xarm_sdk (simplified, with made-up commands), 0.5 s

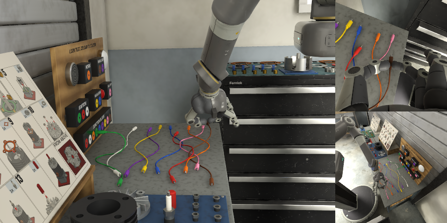R 432 -127 52, 12 -65 -75, -92 -36 17, 3, tips 0 -15 158, 30 95 176, 0 11 161, -30 94 176. Base. Camera 275 1131 411, 22 -94 -24, -97 -22 -3
arm.set_servo_cartesian([431.9, -127.4, 52.2, 167.5, -40.0, -60.6])
arm.set_gripper_position(15)
arm.move_thumb(0.0, -14.8, 158.4)
arm.move_index(30.3, 95.2, 175.9)
arm.move_middle(0.0, 11.3, 160.6)
arm.move_ring(-30.3, 94.3, 175.9)
base.move(0.0, 0.0, 0.0)

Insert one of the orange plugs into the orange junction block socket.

arm.set_servo_cartesian([468.9, -110.4, 55.5, 156.8, -38.5, -64.2])
arm.set_gripper_position(0)
arm.move_thumb(0.0, 6.7, 141.8)
arm.move_index(30.3, 94.8, 176.1)
arm.move_middle(0.0, -22.7, 132.2)
arm.move_ring(-30.3, 94.4, 175.8)
